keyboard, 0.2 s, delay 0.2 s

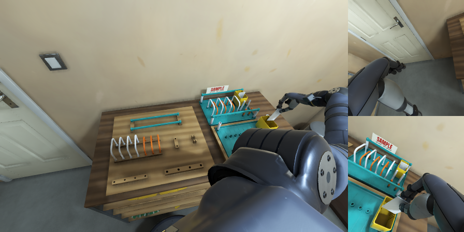R 557 538 518, -17 98 5, -16 -7 98, 0, tips 15 38 124, 24 52 126, 6 52 126, -10 39 62, -22 40 55. L -464 328 -31, 0 100 0, 66 0 -75, 96, tips 15 12 123, 21 -106 124, 4 -106 125, -13 -107 122, -28 -104 102. Base. Head -41 49. Camera 758, 0 75 66, 100 0 0

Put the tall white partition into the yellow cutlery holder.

R> f5
